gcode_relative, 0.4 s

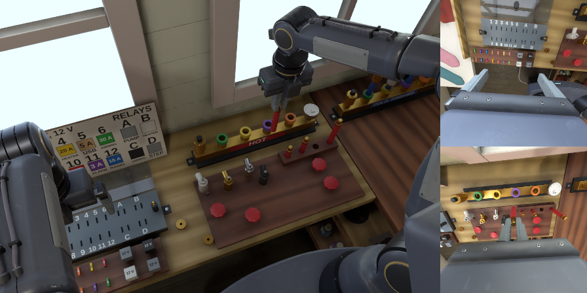R 490 -134 214, 0 0 -100, 0 -100 0, 10. L 337 350 278, 0 0 -100, 0 -100 0, 110. Base. Camera 38 193 884, 49 -19 -85, -35 -94 1

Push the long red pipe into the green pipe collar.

T1 G91 G1 X28.9 Y82.0 Z-11.8 A0.0 B0.0 C0.0 S0.0
T2 G91 G1 X-0.3 Y0.3 Z0.0
